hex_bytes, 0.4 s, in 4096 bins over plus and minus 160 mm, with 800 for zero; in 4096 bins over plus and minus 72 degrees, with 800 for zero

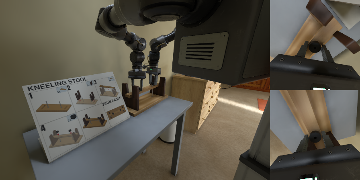R 142 253 930, 0 100 0, -64 0 77, 46. L 15 254 790, 1 100 0, -96 1 27, 46. Base. Camera 393, 0 32 95, 100 0 0

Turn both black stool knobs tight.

8008057FB80080025B96C7FF8007FC803800259956800800800
